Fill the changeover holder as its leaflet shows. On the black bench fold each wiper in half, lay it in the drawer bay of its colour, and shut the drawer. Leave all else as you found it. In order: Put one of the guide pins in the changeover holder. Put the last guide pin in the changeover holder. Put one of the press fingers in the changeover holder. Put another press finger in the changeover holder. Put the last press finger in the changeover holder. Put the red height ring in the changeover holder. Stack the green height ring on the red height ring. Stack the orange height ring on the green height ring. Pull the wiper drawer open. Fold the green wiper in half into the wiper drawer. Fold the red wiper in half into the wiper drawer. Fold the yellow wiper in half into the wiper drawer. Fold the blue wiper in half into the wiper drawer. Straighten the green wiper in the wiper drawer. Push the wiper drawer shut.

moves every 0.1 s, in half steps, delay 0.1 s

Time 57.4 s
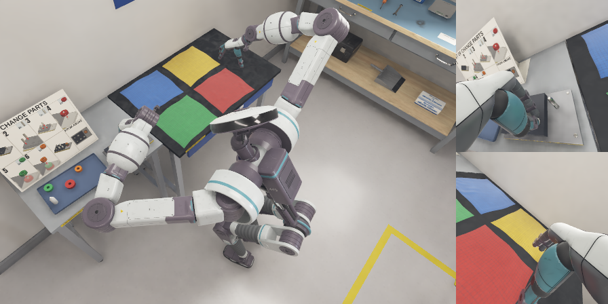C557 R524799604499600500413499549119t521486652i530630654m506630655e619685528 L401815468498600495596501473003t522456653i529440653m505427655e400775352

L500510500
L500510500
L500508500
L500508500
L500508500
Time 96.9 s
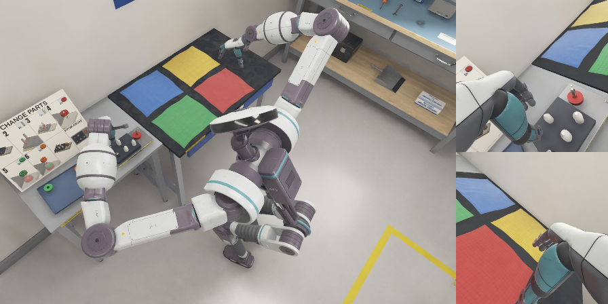C557 R524799604499600500413499549119t521486652i530630654m506630655e619685528 L376806461500600500543500410046t522475653i530409655m505408654e405775327

L444504451500522500500
L442502449500524500500
L444504449500524500500
L444504449500524500500
L446502452500524500500e502500494
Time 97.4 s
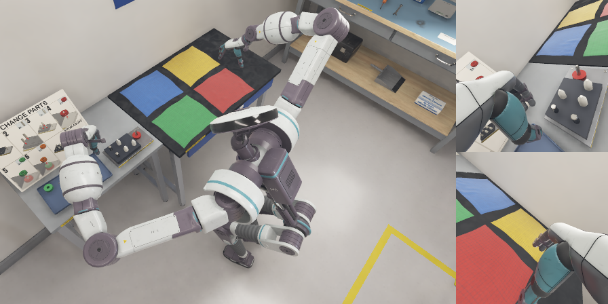C557 R524799604499600500413499549119t521486652i530630654m506630655e619685528 L361807447500600500523500403046t522475653i530409655m505408654e408778321

L444502451500524500500e500498500
L444502449500524500500e498502506
L444502449500524500500e498502508
L444504449498522500500
L444502451498522500500
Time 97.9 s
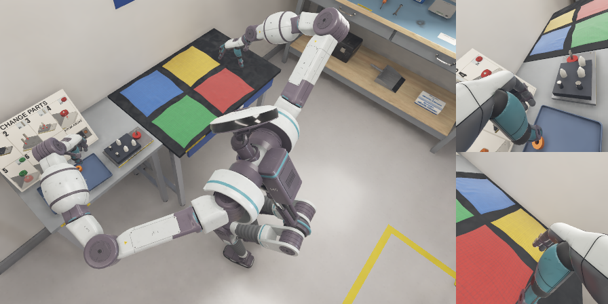C557 R524799604499600500413499549119t521486652i530630654m506630655e619684528 L347807434500600501501501400046t522475653i530409655m505408654e408778321

L446502454498524500500
L444504451498524500500
L444504451498524500500
L444504451500524502500e486486537
L446508452498522502500
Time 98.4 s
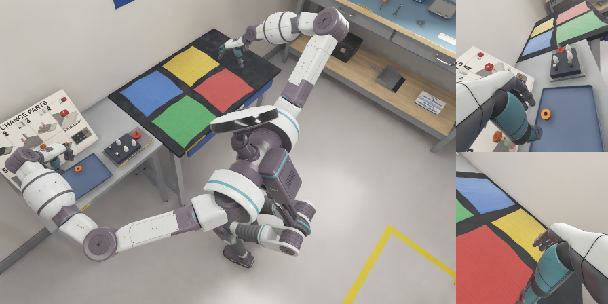C557 R524799604499600500413499549119t521486652i530630654m506630655e619684528 L332808421501600501479501402046t522475653i530409655m505408654e405778328

L448514454498522500500
L450524456498520500500
L452532456498518502500
L454538458496518502500
L460542464496518502500
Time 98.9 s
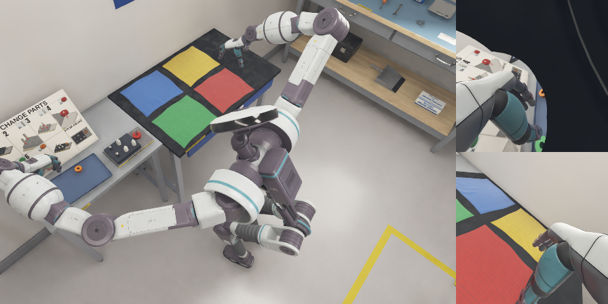C557 R524799604499600500413499549119t521486652i530630654m506630655e619684528 L319812409501600502460502408046t522475653i530409655m505408654e402776340

L473544479
L486546489
L494540496
L498530498498500500500
L500514500
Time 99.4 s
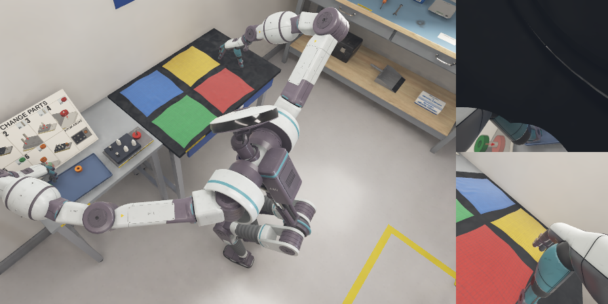C557 R524799604499600500413499549119t521486652i530630654m506630655e619684528 L312823403501600501453501412046t522475653i530409655m505408654e400777351

hold
hold
hold
L498502500
L496504500
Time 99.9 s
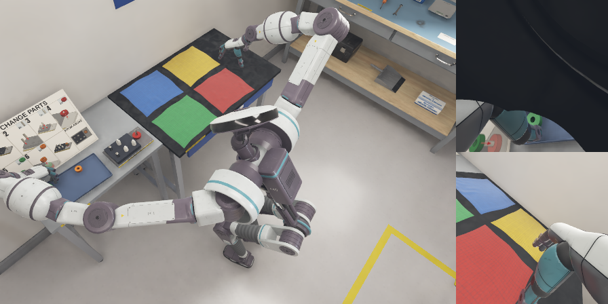C557 R524799604499600500413499549119t521486652i530630654m506630655e619684528 L312825403501600500453500412046t522475653i530409655m505408654e400778351

L496506500
L498506500
L500508500
hold
L498506500m500500501
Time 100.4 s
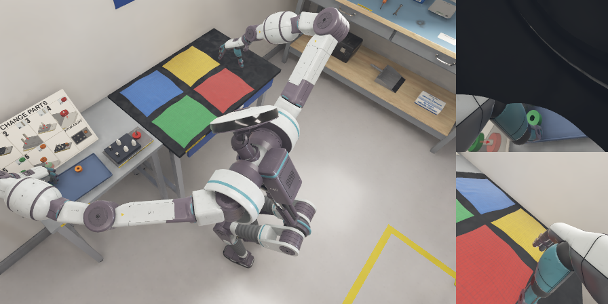C557 R524799604499600500413499549119t521486652i530630654m506630655e619684528 L312827403501600500453501412046t522475653i530409655m506409654e400778352

L498498500
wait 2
Lm500499500
hold
L500500502
L502500500500504500500
L504500500500512500500
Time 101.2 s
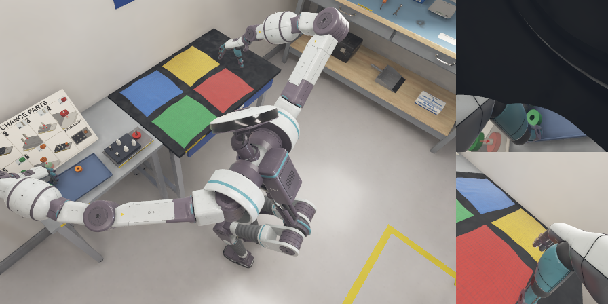C557 R524799604499600500413499549119t521486652i530630654m506630655e619684528 L312826403501600500453500412046t522475653i530409655m506409655e400778353

L504502498500514500500
hold
L500504500
hold
L500504500
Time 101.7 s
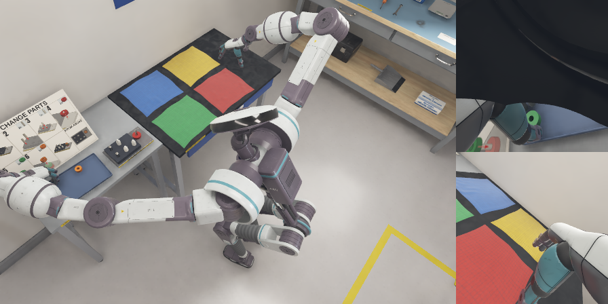C557 R524799604499600500413499549119t521486652i530630654m506630655e619684528 L312827403501600500447501415046t522475653i530409655m506408655e400777356

L500504500
L500504500
L500500500
hold
hold
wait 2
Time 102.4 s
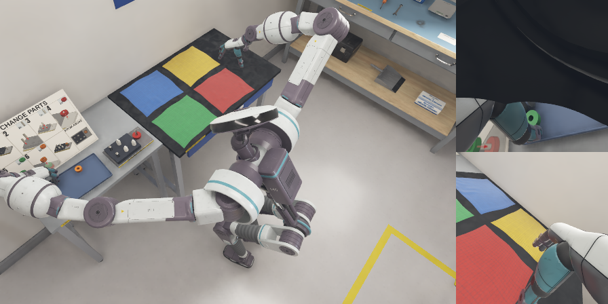C557 R524799604499600500413499549119t521486652i530630654m506630655e619684528 L312827403501600500447500415046t521475653i530409655m506408655e400777356

hold
Lt500497500i500503500m500503500
Lt500494500i500505500m500505500
Li500505500m500505500
Lt500495500i500505500m500505500
Lt500495500i500505500m500505500
Lt500495500i500505500m500505500
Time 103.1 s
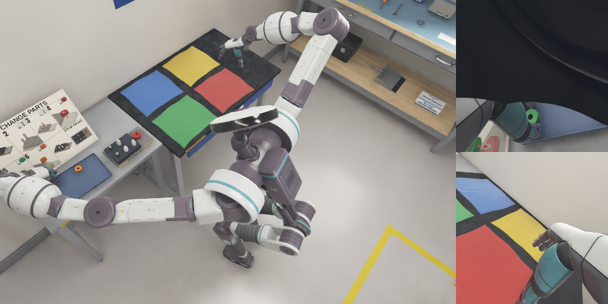C557 R524799604499600500413499549119t521486652i530630654m506630655e619684528 L312827403501600500447500415035t522470654i530415655m506414655e400777356

Lt500498500i500505500m500502500
Lt500500499i500505500m500500499
Lt500496499i500501500m500502499
Lt500490498i500503499m500504499
Lt501486497i500505498m500505499
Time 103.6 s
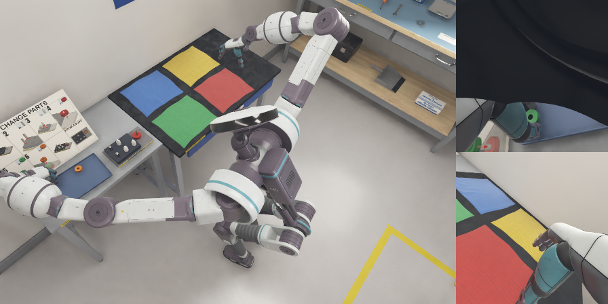C557 R524799604499600500413499549119t521486652i530630654m506630655e619684528 L312827403501600500447500415031t522469653i530420655m506416654e400777356

Lt501488498
hold
Lt500489498
Li499506498
Lt500488497
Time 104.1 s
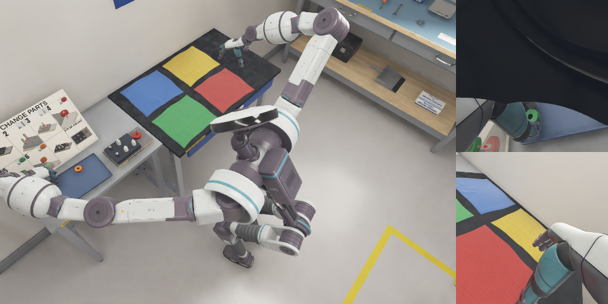C557 R524799604499600500413499549119t521486652i530630654m506630655e619684528 L312827403501600500447500415029t522468653i530420654m506417655e400777356

Li499507498m500505498
hold
Lt501488497
Lt501487497
hold
Li500508498m501506499
hold
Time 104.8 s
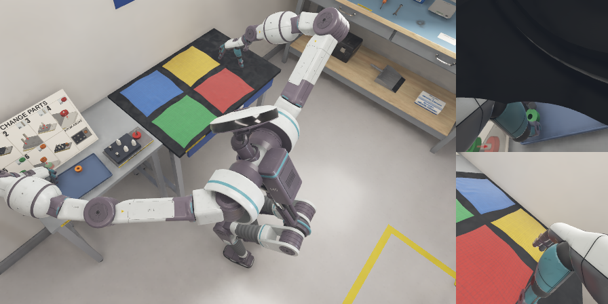C557 R524799604499600500413499549119t521486652i530630654m506630655e619684528 L312827403501600500447500415029t522467653i529419654m505417654e400777356

Lt500486497
hold
hold
Lt501485497m500506498
Li500508498
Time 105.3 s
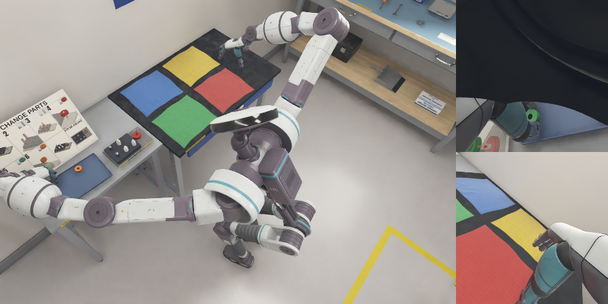C557 R524799604499600500413499549119t521486652i530630654m506630655e619684528 L312827403501600500447500415029t522467653i530420654m506417655e400777356

hold
hold
L500490498
L500478500
L502464502
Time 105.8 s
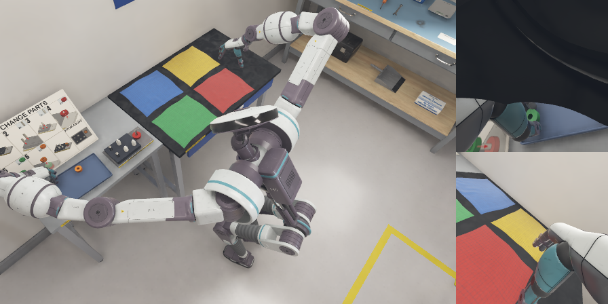C557 R524799604499600500413499549119t521486652i530630654m506630655e619684528 L312827403501600500447500415029t522467653i530420654m505417655e400777356

L508456506
L519452517500492500500
L533452529500486500500
L542456536500484500500
L548458542502484500500e511508436
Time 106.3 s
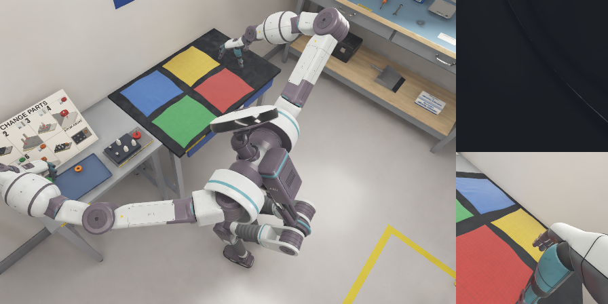C557 R524799604499600500413499549119t521486652i530630654m506630655e619684528 L316816407500600499451500413029t522467653i530420654m505417655e400776348

L550464544502482498500
L552472546502480498500
L552482548502478498500
L554490548502476500500
L556494549502474500500e514510455
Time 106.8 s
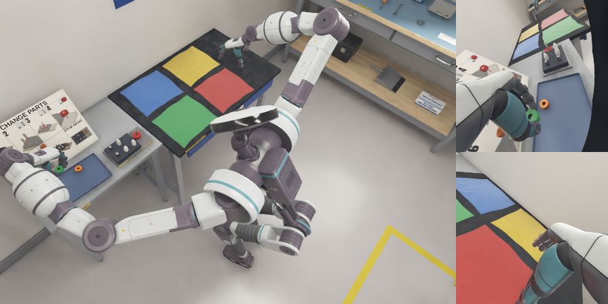C557 R524799604499600500413499549119t521486652i530630654m506630655e619684528 L329808418500600499467499406029t522467653i530420654m505417655e403779334

L558498551502474498500e514508461
L558498551504474498500e514506463
L556500553504474498500
L556500551502474500500
L558500553502474500500
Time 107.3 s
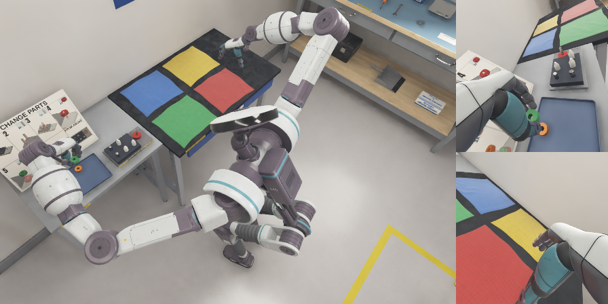C557 R524799604499600500413499549119t521486652i530630654m506630655e619684528 L344807431500600499490499401029t522467653i530420654m505417655e407780324

L558500551502474500500
L556500551502476500500e505496488
L556500551502476500500
L556498551502474498500
L556500551502474498500
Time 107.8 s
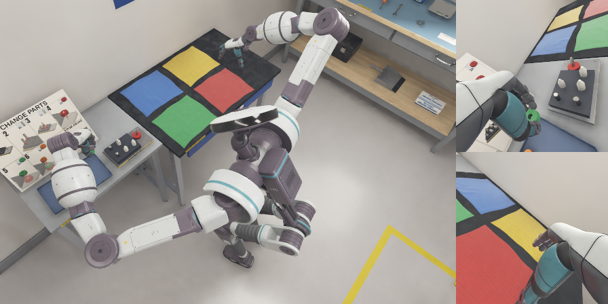C557 R524799604499600500413499549119t521486652i530630654m506630655e619684528 L358807444500600500513500401029t522467653i530420654m505417655e408780321

L556500551500474500500
L558500551500476500500
L558498551500476500500e491492522
L556498551502474500500e489488530
L556498551500474500500
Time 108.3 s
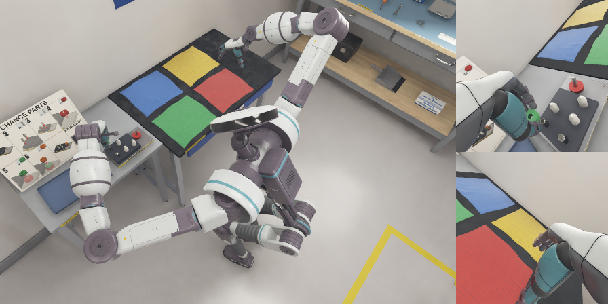C557 R524799604499600500413499549119t521486652i530630654m506630655e619684528 L373807457500600500536500407029t522467653i530420654m505417655e406780326

L556500551500474500500
L556500553500476500500
L556500551500476500500
L558498551500474500500
L558500551500474500500e487492565
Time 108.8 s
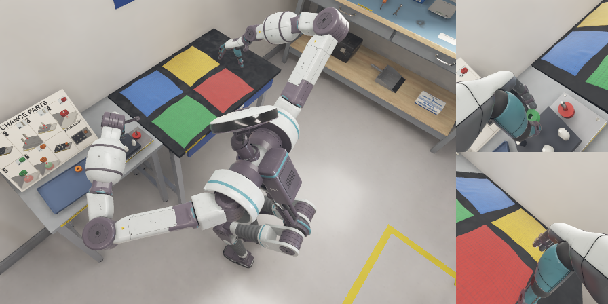C557 R524799604499600500413499549119t521486652i530630654m506630655e619684528 L388807471500600500556500417029t522467653i530420654m505417655e403779337

L556500549500476500500e487490565
L548504542500480502500t500486497m501507498e489494558
L537510532500484502500
L519514519498490500500
L508520506
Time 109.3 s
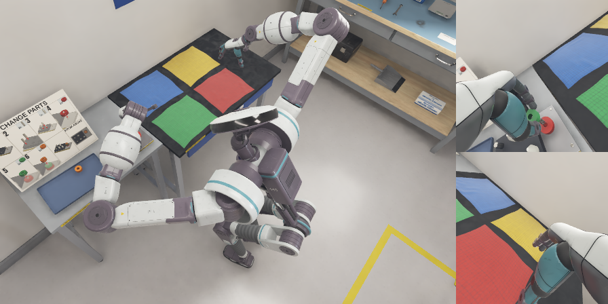C557 R524799604499600500413499549119t521486652i530630654m506630655e619684528 L401807482499600501572501431029t522467654i530420654m506417655e400778352

hold
L500506498
hold
hold
hold
L500502502
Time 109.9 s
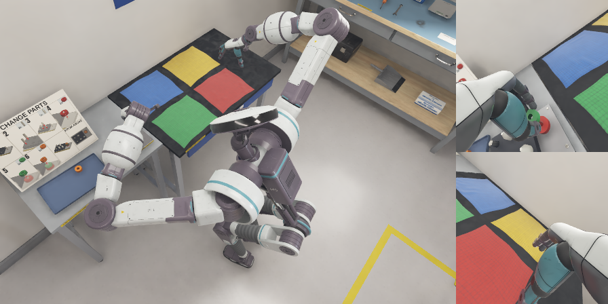C557 R524799604499600500413499549119t521486652i530630654m506630655e619684528 L402810483500600500573500432029t522467654i530420654m506417655e400779354

L498504502500500502500
L498504500500500504500
L500504500
L502506500
L500510500
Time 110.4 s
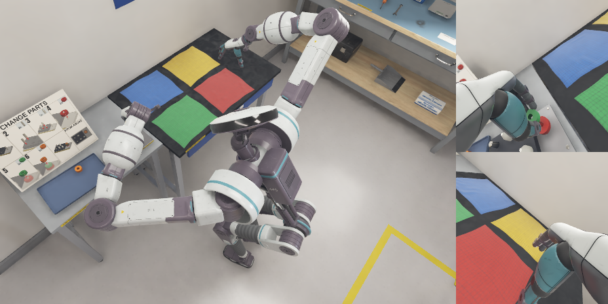C557 R524799604499600500413499549119t521486652i530630654m506630655e619684528 L401811483498600500573501432029t522467654i530420654m506417655e400779354

L500512500
L500512500
L500512500
L500512500
L500512500
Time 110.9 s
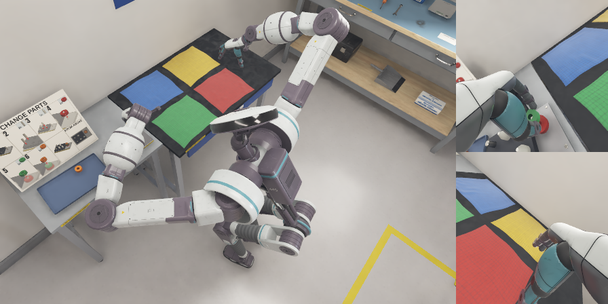C557 R524799604499600500413499549119t521486652i530630654m506630655e619684528 L401814483498600500573501432029t521467654i530420654m506417655e400781353

L500510500
L500510500
L500510500
L500512500
L500512500
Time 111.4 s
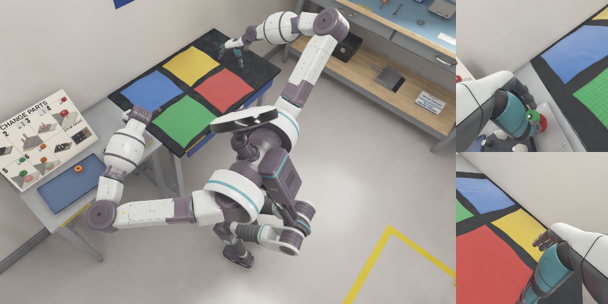C557 R524799604499600500413499549119t521486652i530630654m506630655e619684528 L402817483498600499573501432029t521467654i530420654m506417655e400783353

L500512500
L498510500
L500510500
L500510500e500496496
L500512502e500498498
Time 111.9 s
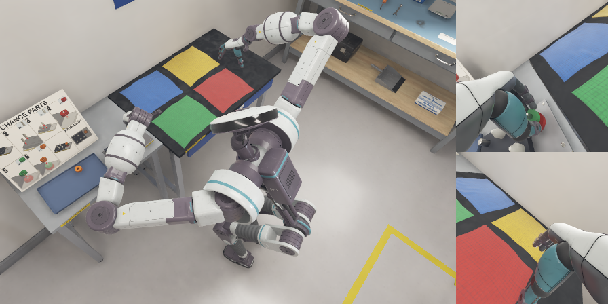C557 R524799604499600500413499549119t521486652i530630654m506630655e619684528 L401820483498600499573501432029t521467654i530420654m506417655e400784353

L500512500
L500514500
L500510500
L500506500
hold
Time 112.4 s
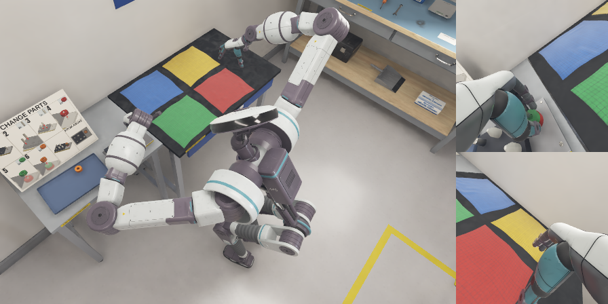C557 R524799604499600500413499549119t521486652i530630654m506630655e619684528 L401823483498600499573501432029t521467654i530420654m506417655e401785352

hold
Lt501492498i500504499m500503499
Lt501500500i500501500m500501500
Lt500501500i500499500m500499500
hold
Lt499500500i500499500m500499500
Lt500501500i500499500m500498500
Lt500505500i500494500m500495500
Li500493500m500495500
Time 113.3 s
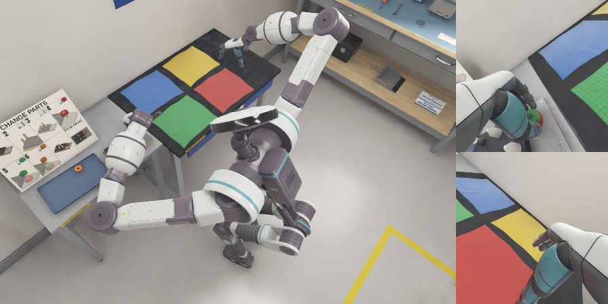C557 R524799604499600500413499549119t521486652i530630654m506630655e619684528 L402823483498600499573501432033t521470654i530418655m506415655e401785352

Lt500503499i500495500m500497499
Lt500500499m500500499
Lt500499500
Lt500499500m500501500
hold
Lt500499500
hold
L500494500
L500486500
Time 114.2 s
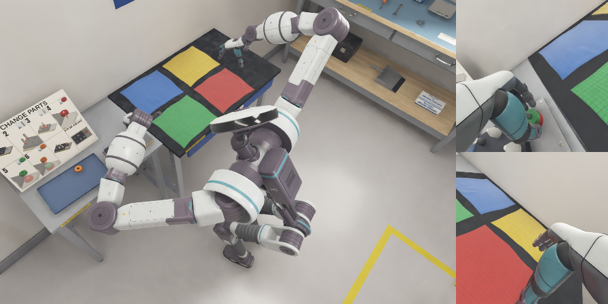C557 R524799604499600500413499549119t521486652i530630654m506630655e619684528 L401823483498600500573501432040t522472653i530412655m506412654e401785352

L500472500
L500458500
L498446500
L496438498e496466502
L490446490500494500500e498466500
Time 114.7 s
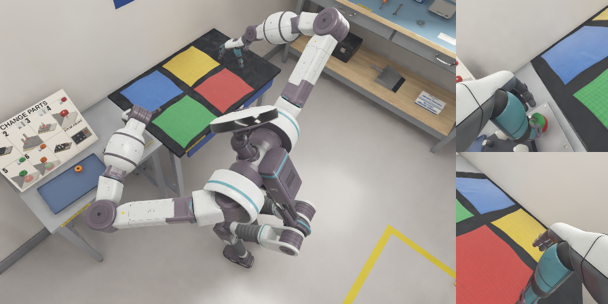C557 R524799604499600500413499549119t521486652i530630654m506630655e619684528 L401814483498600500573501432040t522472653i530412655m506412654e400782353

L479460481500486500500
L467478473500478500500
L457492466500472500500
L454500462500470500500
L454502462500472500500e503494482
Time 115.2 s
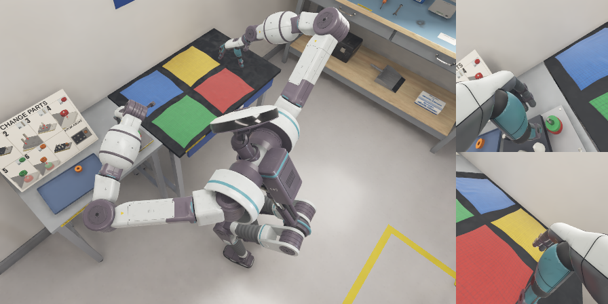C557 R524799604499600500413499549119t521486652i530630654m506630655e619684529 L395805478498600500582502443040t522472653i530412655m506412654e400777351

L454502462500472500500e503492482
L454500460500470500500e503494484
L454500462500470500500e501496484
L454500462500470500500
L452502462498470500500
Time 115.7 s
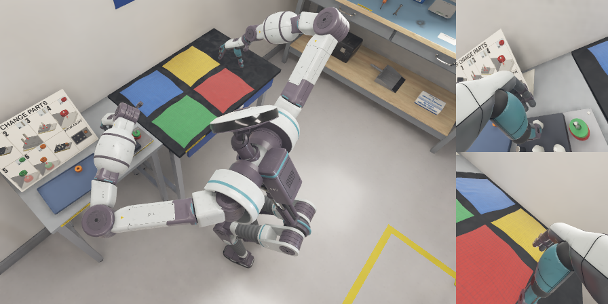C557 R524799604499600500413499549119t521486652i530630654m506630655e619684528 L383806467499600500594501467040t522472653i530412655m506412654e401776346

L452500460500470500500
L454502460500472500500
L454502462500472500500e502494490
L454502462498470500500
L454500462498470500500
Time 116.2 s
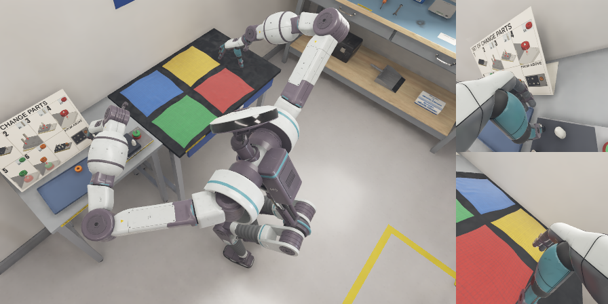C557 R524799604499600500413499549119t521486652i530630654m506630655e619684528 L370806457499600500600501493040t522472653i530412655m506412654e401776342

L454502462500470500500
L452500460500470500500
L454502460500470500500e500494496
L454502462500472500500
L454504462498472502500
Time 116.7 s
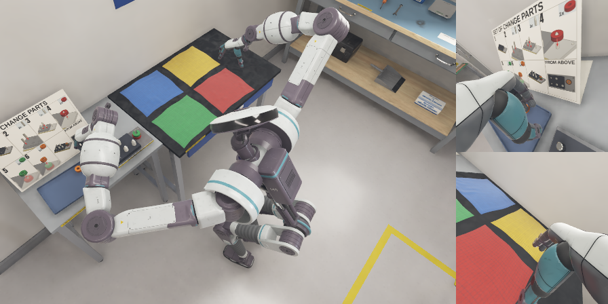C557 R524799604499600500413499549119t521486652i530630654m506630655e619684528 L358806447500600501598500520040t522472653i530412655m506412654e402775341

L454508462498472502500
L454518462500472500500
L454528462500474500500
L456538464500474500500e502510498
L457546466498476500500e502510498
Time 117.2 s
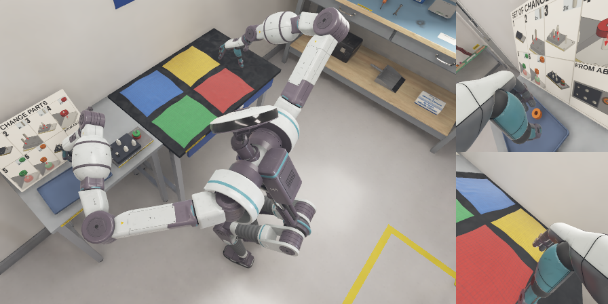C557 R524799604499600500413499549119t521486652i530630654m506630655e619684528 L345809437500600501590500544040t522472653i530412655m506412654e402777340

L465548472498480502500
L481550483
L492544494
L498534498
L500520500
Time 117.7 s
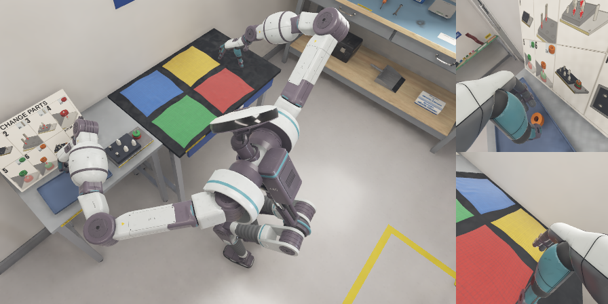C557 R524799604499600500413499549119t521486652i530630654m506630655e619684528 L338822431500600500583500556040t522472653i530412655m506412654e402781340

hold
hold
L500500500
hold
L500504500
L498506500
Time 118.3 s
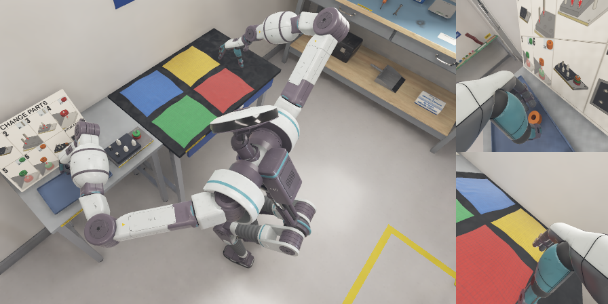C557 R524799604499600500413499549119t521486652i530630654m506630655e619684528 L338824431499600500583501556040t522472653i530412655m506412654e403783340

L498510500
L500510500
L500510500
L500508500
L500508500
